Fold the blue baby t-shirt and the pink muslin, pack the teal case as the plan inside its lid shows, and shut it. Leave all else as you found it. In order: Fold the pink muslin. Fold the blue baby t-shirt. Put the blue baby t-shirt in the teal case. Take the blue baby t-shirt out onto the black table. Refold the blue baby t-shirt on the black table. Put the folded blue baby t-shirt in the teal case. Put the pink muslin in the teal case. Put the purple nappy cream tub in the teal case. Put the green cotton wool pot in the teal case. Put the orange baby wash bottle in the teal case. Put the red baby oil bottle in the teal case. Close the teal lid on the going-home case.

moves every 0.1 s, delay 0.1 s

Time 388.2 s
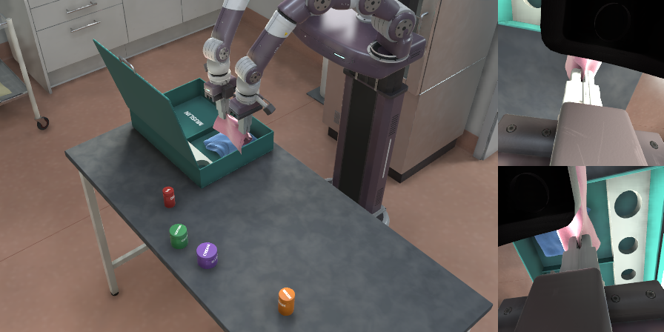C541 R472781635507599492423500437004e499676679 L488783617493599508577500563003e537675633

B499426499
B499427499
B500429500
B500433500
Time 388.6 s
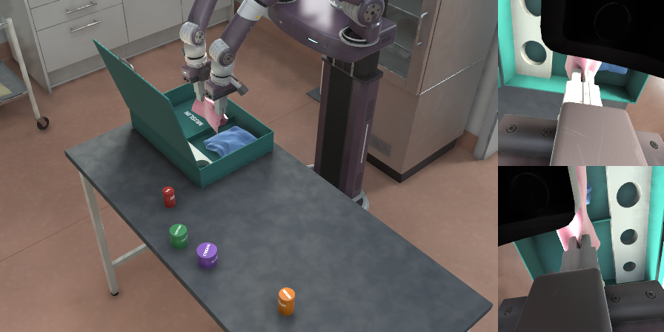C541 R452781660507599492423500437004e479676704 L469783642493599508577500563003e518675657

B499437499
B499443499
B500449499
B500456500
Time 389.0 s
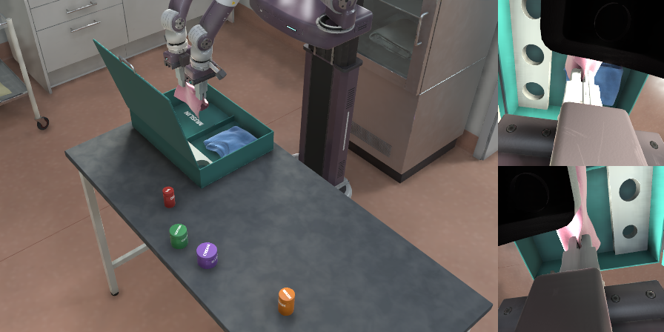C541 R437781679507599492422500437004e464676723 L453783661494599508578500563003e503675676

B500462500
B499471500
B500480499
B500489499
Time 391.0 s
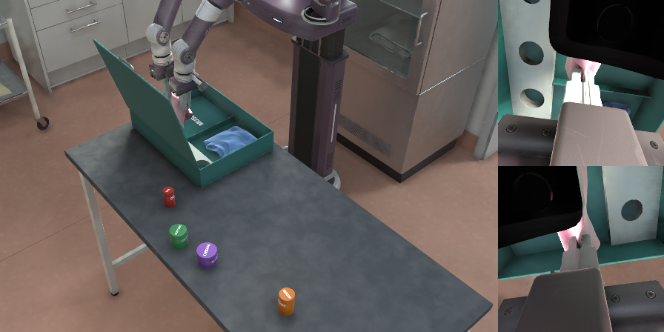C541 R425802685507599492422501437004e451695729 L441803667494599508578500563003e488695683

R502520502 L502520501
R507518506 L507518505
R512516509 L511516509
R514514511 L514514512
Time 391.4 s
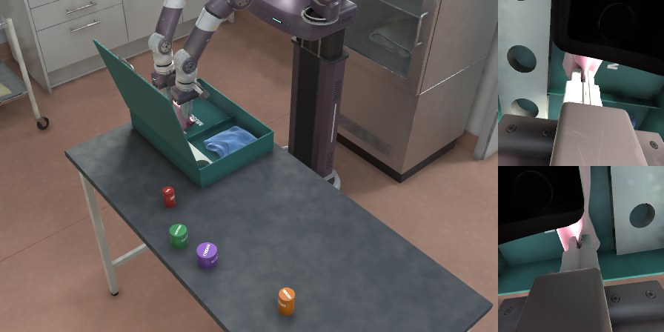C541 R427810687507599492422500437004e451700728 L443812669494599508578500563003e488700683

R515513513 L515513512
R515513513 L516513512
R515512512 L516513512
R516512513 L515512513
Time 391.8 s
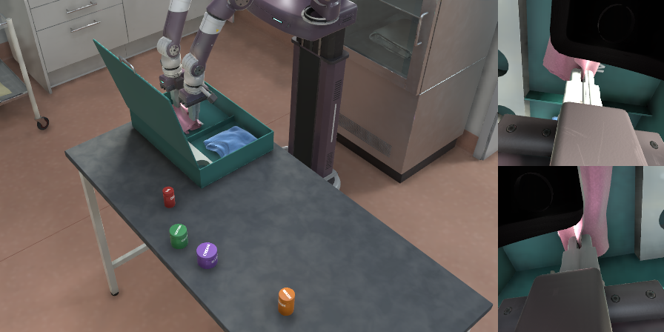C541 R433816692507599492422500437004e453701728 L449818674493599508578500563003e488701684

R516511514 L516511513
R517509514 L516509513
R517508514 L517508513
R514505511 L514506511
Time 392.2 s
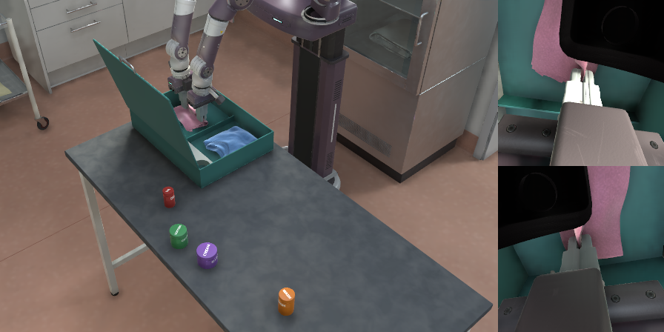C541 R439821697506599492422500437004e454701728 L456822679493599508578500563003e488702686

R510503508 L510503508
R505501504 L506501505
L503500502
R501500501
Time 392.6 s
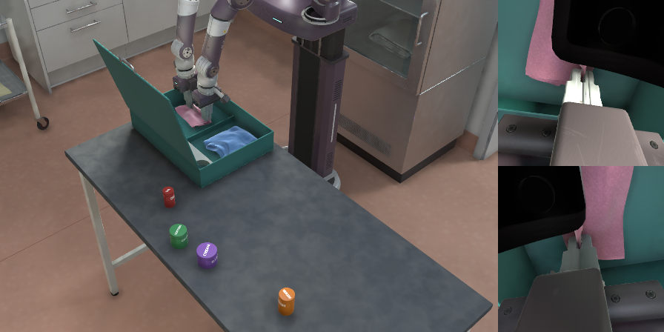C541 R442822699507599492422500437004e455701728 L458823681493599508578500563003e488701687

hold
R501499501
R499494500 L499494499
R497489498 L497489497
R494483496 L495483495
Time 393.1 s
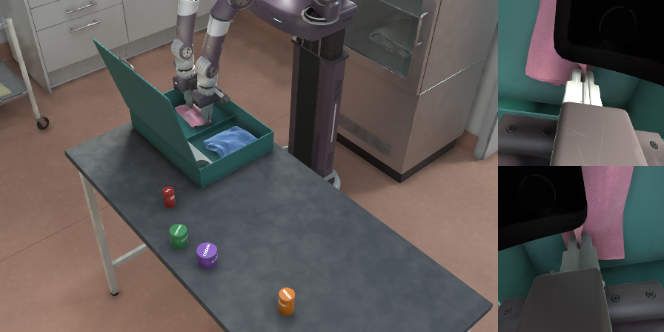C541 R441820699507599492422500437004e455700728 L458822681493599508578500563003e489700687

R493479494 L493479494
R491477493 L492477494
R491478493 L491477493
R489481491499500501500 L489480491499500501500
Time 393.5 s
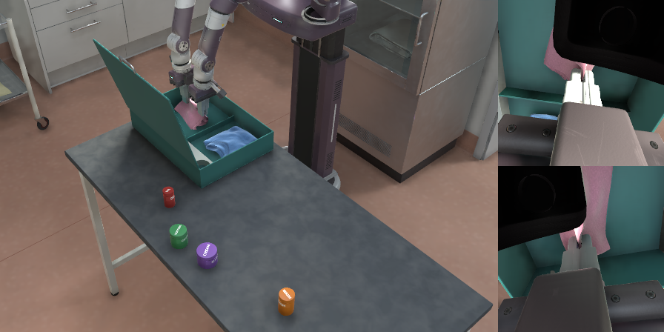C541 R438812696507599492422500437004e455694729 L454814678493599508578500563003e489694686

R486483488498500503500 L486482488498500503500
R485484488498500503500 L486484487497500503500
R484484487497500503500 L485484487497500503500
R484484487497500503500 L484483488497500503500
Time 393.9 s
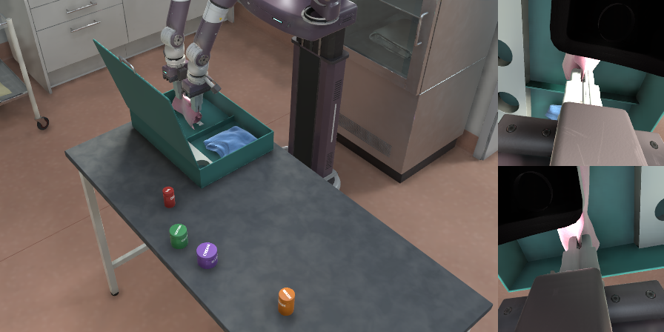C541 R432805691504599489422496437004e454691730 L448807673490599505578505563003e490690686

R485484488497500504500 L484484488497500503500
R484486487497500504500 L484486487497500504500
R483489486497500504500 L484489486497500504500
R482494486497500504500 L482494485496500504500
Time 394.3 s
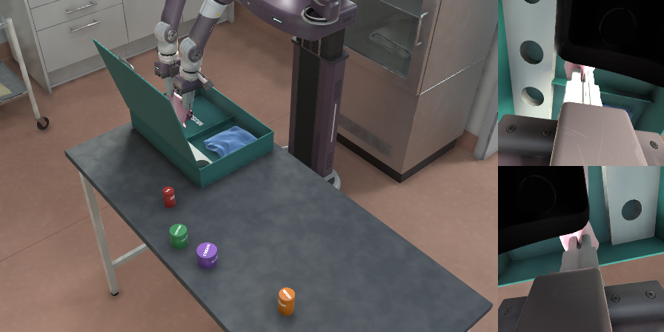C541 R425799686499599485423490437004e453689730 L441801667485599501577511563003e490689685

R480498485496500505500 L481498484496500505500
R481502485496500506500 L482501485496500506500
R485504487496500505500 L485504487496500505500
R493510493497500504500 L492510493497500503500
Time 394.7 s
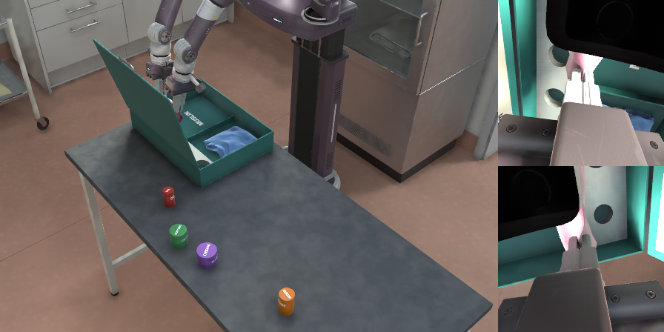C541 R417799679492598480424481438004e452694729 L433801661479598496576519562003e489693683

R500516500 L500515500
R509516508501500499500 L509515508501500500500
R516512513502500497500 L515512513502500498500
R519511516503500496500 L519511515503500496500
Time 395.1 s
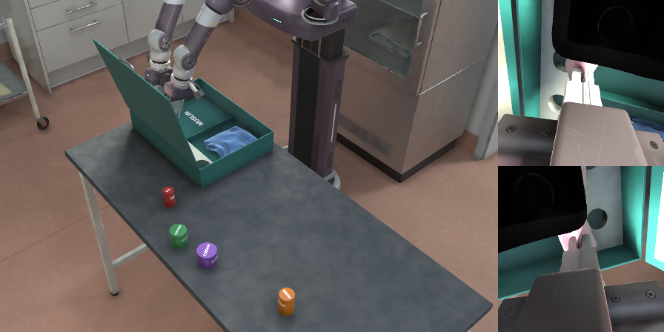C541 R418805680492598480424481438004e452697729 L434807661478597496576520562003e489697684

R519510516504500495500 L520511515504500495500
R519512516505500494500 L519512515505500494500
R519512515506500493500 L519513515506500493500
R519512516506500492500 L519512516506500492500
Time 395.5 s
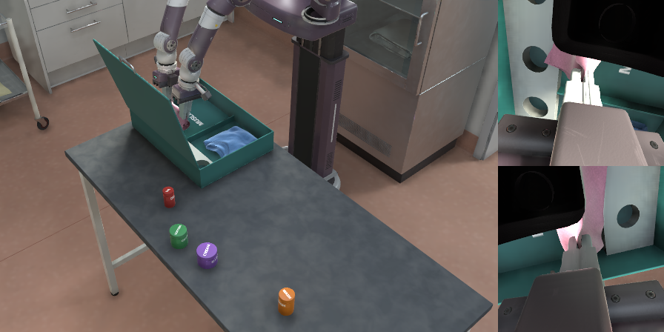C541 R425811686499599485423490437004e452699728 L442812668486599501577510562003e488699684

R520511516507500492500 L520511516507500492500
R520511516507500492500 L520511516507500492500
R519511515506500492500 L519511515507500492500
R515508512505500494500 L516508512505500493500
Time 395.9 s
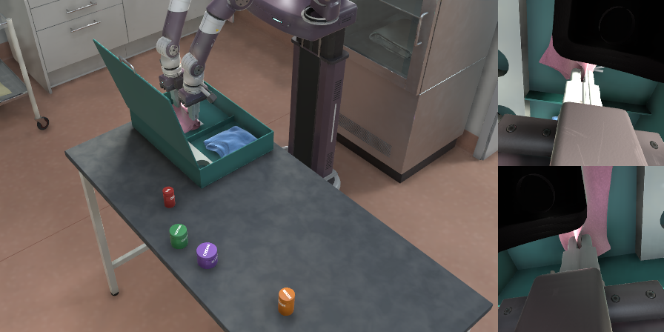C541 R433816692511599495422505437004e452703728 L449817674497599511578496563003e488702684

R511505509504500496500 L511506509504500495500
R506502505502500498500 L506502505
hold
hold
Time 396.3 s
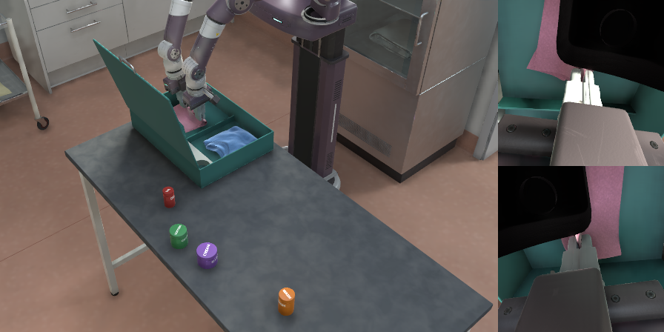C541 R437818695516599499423512437004e452704728 L453819677503599516577488563003e488704684

hold
hold
R499501500 L499502499499500501500
R498504498499500501500 L498505498498500502500
R496508497497500503500 L496507497498500503500
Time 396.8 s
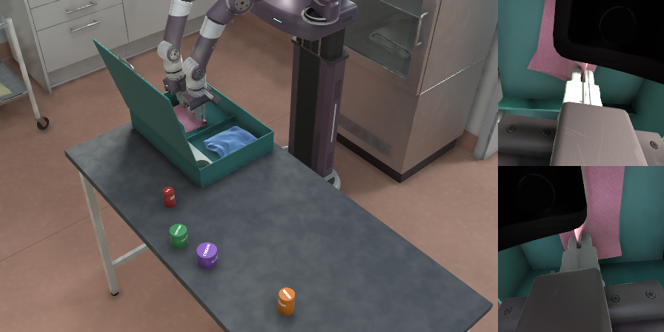C541 R436819695516599499423512437004e452705728 L453821677501599515577490563003e488705684

R495509496496500504500 L496509496497500503500
R496510497496500505500 L496510496496500504500
R497509498497500505500 L497509498496500505500
R499508499497500504500 L499507499497500504500
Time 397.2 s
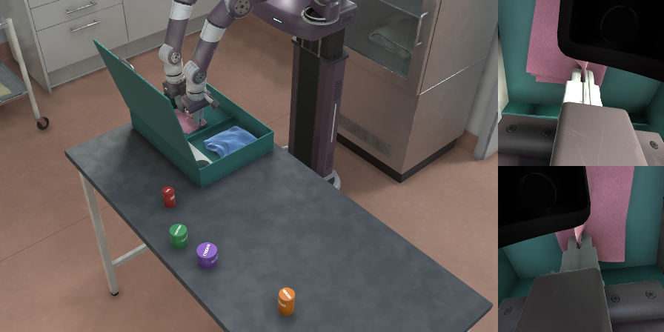C541 R434823693509599494422504437004e452708728 L451825675496599510578497563003e488708684

R500505500498500503500 L500505499498500503500
R500503501
hold
R500502501500500500500
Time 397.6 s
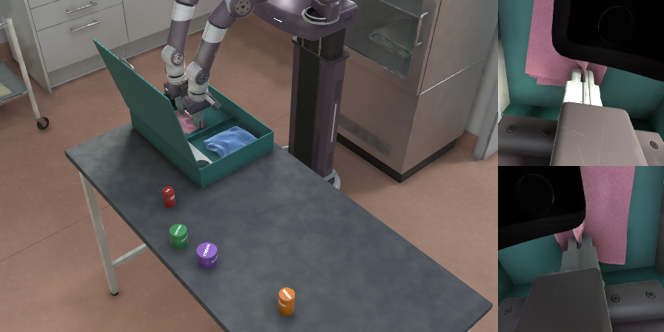C541 R434824693507599492422500437004e453709728 L451825675493599508578500563003e488708684

hold
L500503500
hold
R501503501500500500510 L501502500499500500510
R502502502500500500509 L502502501
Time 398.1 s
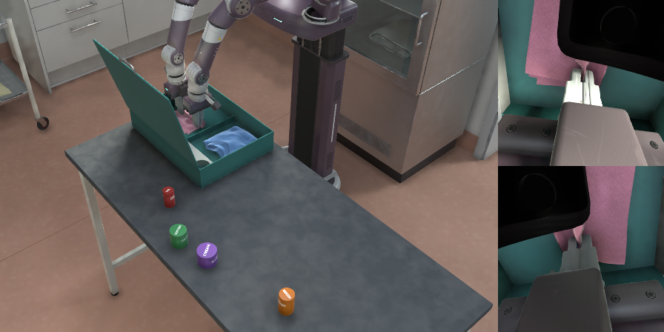C541 R434824693507599491422500437012e452709728 L450825675493599508578500563008e488708685

R504502504501500500508 L504502503500500500512
R505501505 L506502505
R506501505500500500507 L507502506500500500507
R507501505 L507502506
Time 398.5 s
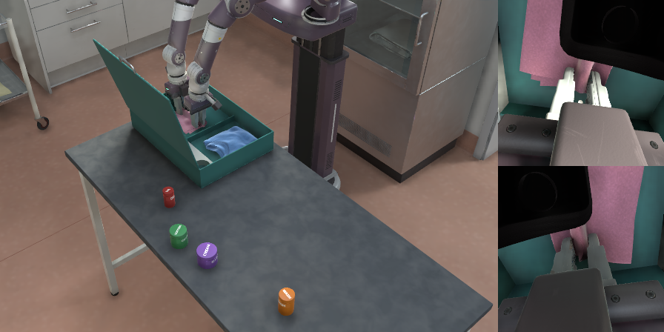C541 R435824694506599492422500437027e453707728 L452826676493599508578501563026e488707685

R506501505500500500507 L506502505500500500508
R506501505 L507502505
R506501504501500499507 L507502505501500499507
R506501505 L507502505
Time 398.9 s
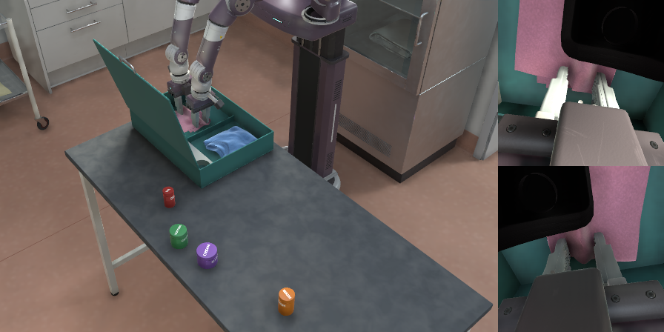C541 R437824696506599492422499437041e454706728 L453826677493599508578500563040e488706686

R505501504500500499507 L506502504500500500508
R506501505 L506502504
R506501504500500500507 L507502505500500500507
R506501505 L507502505
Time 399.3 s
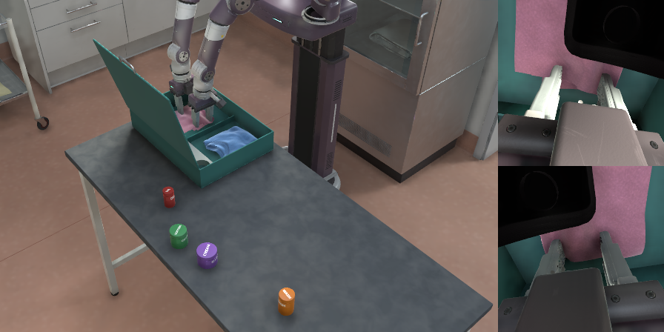C541 R439824697506599491422499437054e454705728 L455826679493599508578501563054e488705686

R506501504501500499508 L507502505500500500508
R506501504 L506502505
R505501504 L506502505
R504501504
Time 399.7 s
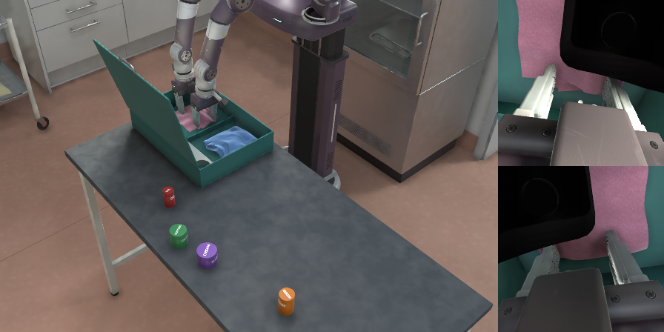C541 R441824698506599492422500437062e455705728 L457825680493599508578501563062e488704687

hold
hold
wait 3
R501494502 L503495501
R501486501500500500503 L503487501500500500503
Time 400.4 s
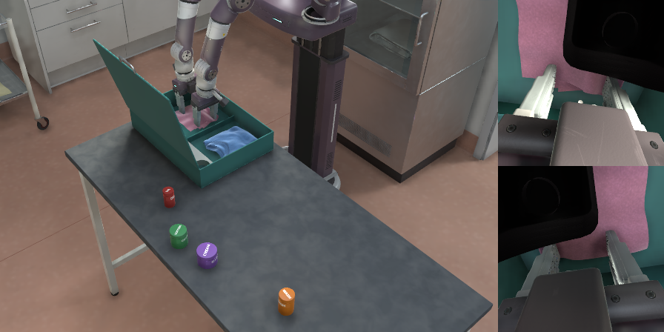C541 R441824699506599492422500437062e455704728 L457825680493599508578500563062e488704687

R500476500 L500476500
R501469500500500500508 L500470500500500500508
R500466499 L500467500
R499467498500500499508 L500467499500500500508
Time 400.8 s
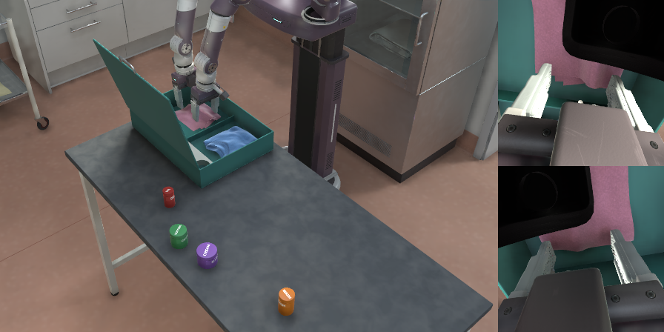C541 R441814699506599491422499437073e456693730 L457815680493599508578501563073e490693688

R498468497 L499467498
R498469497501500500504 L498469497500500499504
R499475498 L499475498
R499483499 L500482499
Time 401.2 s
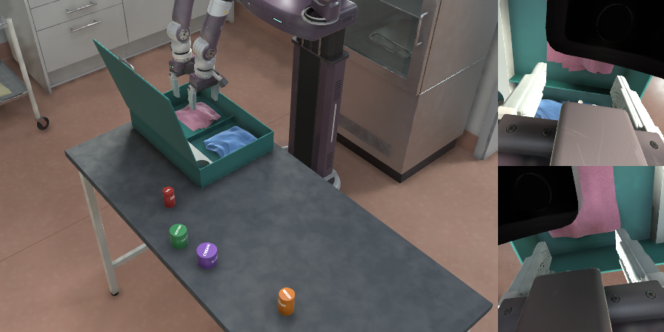C541 R440800697506599492422500437085e457683732 L456801679493599507578501563085e493683688

R500491500 L501491500
hold
hold
hold
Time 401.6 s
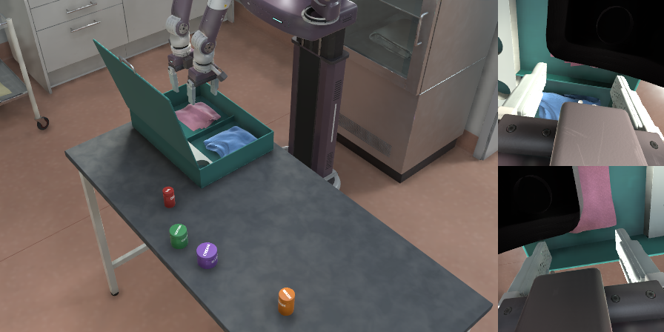C541 R440798697507599492422500437085e458682732 L456799679494600508577500563085e493681688

R503502503500500500465 L504502502500500500465
R506506506500500501460 L507506504499500500460
R509511509501500502460 L510511507498500500460
R510514512501499502476 L513514508498500499473
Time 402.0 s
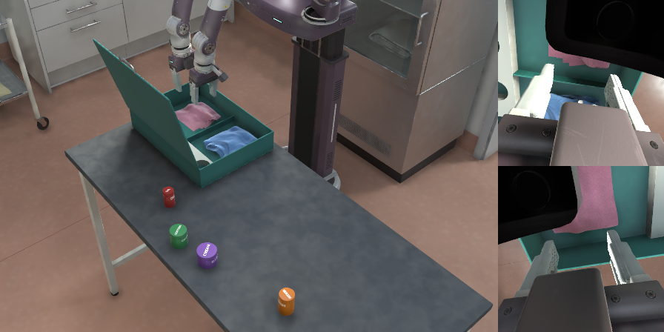C541 R441800699506600492422500437041e458683732 L458801680494600507577501563043e493682689

R511515513501499502500 L514515508497500499500
R511515512501500503500 L513515508497500499500
R510516510501500502500 L511516508
R507517507501500501500 L509518506
